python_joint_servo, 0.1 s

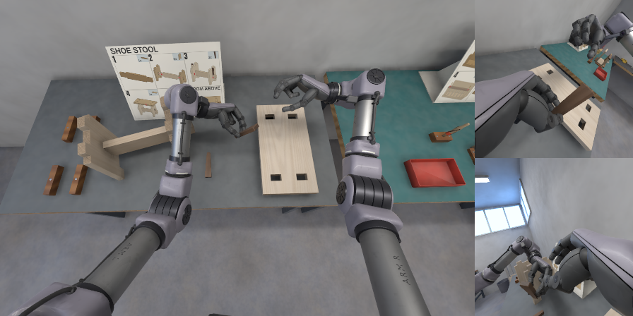R joints 52 8 49 95 -97 -24, 605 -86 289, -51 78 -37, 63 63 46, 32, tips 15 23 124, 23 70 125, 5 70 125, -11 40 66, -27 38 60. L joints 32 -6 85 50 -101 16, 542 34 193, -54 -64 -55, -83 49 24, 13, tips 15 -30 124, 21 -58 125, 5 -57 126, -12 -43 56, -28 -40 50. Torso joints 474. Base. Camera 216 7 781, 36 4 -93, 11 -99 0
right.servo_j([0.908, 0.140, 0.861, 1.663, -1.690, -0.426])
right.gripper.move(0.032)
right.move_thumb(0.015, 0.023, 0.124)
right.move_index(0.023, 0.070, 0.125)
right.move_middle(0.005, 0.070, 0.125)
right.move_ring(-0.011, 0.040, 0.066)
right.move_little(-0.027, 0.038, 0.060)
left.servo_j([0.566, -0.097, 1.482, 0.877, -1.770, 0.282])
left.gripper.move(0.013)
left.move_thumb(0.015, -0.030, 0.124)
left.move_index(0.021, -0.058, 0.125)
left.move_middle(0.005, -0.057, 0.126)
left.move_ring(-0.012, -0.043, 0.056)
left.move_little(-0.028, -0.040, 0.050)
torso.move(0.474)
base.move(0.000, 0.000, 0.000)

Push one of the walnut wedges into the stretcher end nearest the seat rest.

right.servo_j([0.902, 0.141, 0.869, 1.665, -1.691, -0.424])
right.move_thumb(0.015, 0.023, 0.125)
right.move_index(0.022, 0.070, 0.125)
right.move_ring(-0.011, 0.040, 0.067)
right.move_little(-0.027, 0.038, 0.059)
left.servo_j([0.739, -0.121, 1.199, 0.928, -1.730, 0.216])
left.gripper.move(0.000)
left.move_thumb(0.017, -0.046, 0.119)
left.move_index(0.020, -0.050, 0.122)
left.move_middle(0.005, -0.048, 0.122)
left.move_ring(-0.012, -0.042, 0.056)
left.move_little(-0.027, -0.040, 0.051)
